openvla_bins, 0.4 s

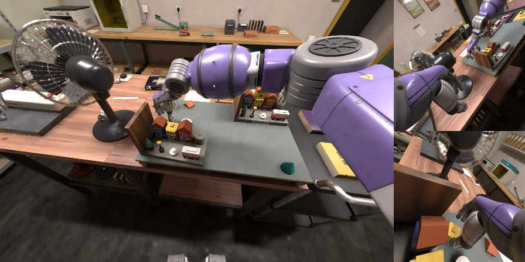R -130 -63 541, 0 66 75, -71 -53 46, 50, tips 15 14 124, 24 79 126, 6 79 125, -10 40 66. L -431 -21 262, 0 66 75, -49 66 -58, 29, tips 15 -24 124, 24 -68 125, 6 -70 125, -10 -40 66. Base. Head 0 49. Camera 465, 0 -66 -75

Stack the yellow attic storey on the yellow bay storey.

128 132 132 127 128 128 133 128 128 128 128 128 128 128 128 128 128 128 128 128 128 128 128 128 128 78 128 128 128 128 128 128 128 128 128 128 128 128 128 128 128 128 128
